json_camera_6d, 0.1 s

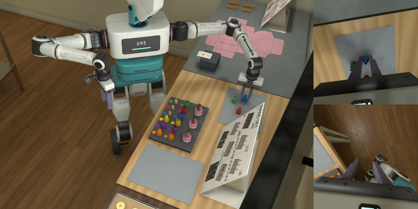R -248 -9 1473, -2 70 71, -53 -61 58, 57. L 511 -31 1722, -2 71 71, 92 29 -26, 26. Base. Camera 1223, 2 -70 -71
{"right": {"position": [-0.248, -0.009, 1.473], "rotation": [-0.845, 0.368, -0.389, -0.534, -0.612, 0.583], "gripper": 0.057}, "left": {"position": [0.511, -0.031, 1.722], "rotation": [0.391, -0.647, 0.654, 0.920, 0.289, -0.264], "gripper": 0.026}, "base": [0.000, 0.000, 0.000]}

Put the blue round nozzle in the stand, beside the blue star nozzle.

{"right": {"position": [-0.248, -0.009, 1.473], "rotation": [-0.845, 0.368, -0.388, -0.534, -0.612, 0.583], "gripper": 0.057}, "left": {"position": [0.500, -0.058, 1.691], "rotation": [0.391, -0.648, 0.654, 0.920, 0.289, -0.264], "gripper": 0.000}, "base": [0.000, 0.000, 0.000]}
